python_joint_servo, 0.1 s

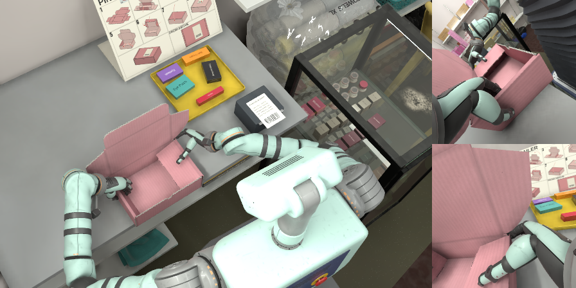R joints 34 30 -47 101 37 -47 109, 494 19 913, 4 85 -53, 98 -15 -15, 79, tips 17 -10 104, 17 80 107, 3 83 105. L joints 28 44 -20 93 113 -97 -31, 444 230 888, 0 -2 -100, -8 100 -2, 18, tips 13 -28 103, 18 -58 104, 4 -58 105. Torso joints 301. Base. Camera -184 380 2340, 39 -30 -87, -50 -86 7
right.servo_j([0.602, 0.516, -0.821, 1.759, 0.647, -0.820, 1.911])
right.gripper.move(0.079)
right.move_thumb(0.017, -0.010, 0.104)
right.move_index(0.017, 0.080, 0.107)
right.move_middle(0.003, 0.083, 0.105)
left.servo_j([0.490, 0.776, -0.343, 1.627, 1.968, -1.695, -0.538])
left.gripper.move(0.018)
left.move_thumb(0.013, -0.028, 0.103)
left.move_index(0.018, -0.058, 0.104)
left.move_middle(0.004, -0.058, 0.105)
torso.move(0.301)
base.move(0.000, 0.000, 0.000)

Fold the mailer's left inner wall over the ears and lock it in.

right.servo_j([0.600, 0.515, -0.821, 1.759, 0.639, -0.819, 1.908])
right.gripper.move(0.064)
right.move_thumb(0.013, -0.006, 0.105)
right.move_index(0.017, 0.082, 0.105)
left.servo_j([0.461, 0.766, -0.300, 1.604, 2.014, -1.674, -0.601])
left.gripper.move(0.002)
left.move_thumb(0.016, -0.055, 0.091)
left.move_index(0.017, -0.041, 0.099)
left.move_middle(0.004, -0.045, 0.101)
